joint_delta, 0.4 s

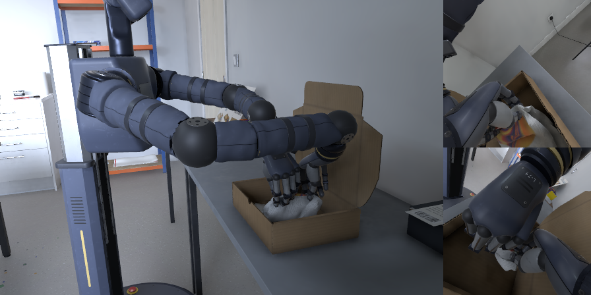R joints 72 40 -71 67 110 -84 -88, 584 -214 84, 9 1 -100, -33 94 -2, 0, tips 22 48 122, 22 62 127, 4 50 123, -13 49 122, -27 52 109. L joints 80 -11 -90 69 68 -58 12, 490 -239 86, 5 11 -99, -34 93 9, 2, tips 10 -40 124, 21 -56 126, 4 -59 127, -12 -54 122, -27 -52 109. Torso joints 636. Base. Camera 419 -1044 433, -7 96 -25, 100 7 -4

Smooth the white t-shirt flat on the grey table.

R508502509517507493521501t495506498i499484495m500501501r500500500l500499500 L515511512521514475503498t506485495i500508497m500508496r500502499l500500500 B500500500
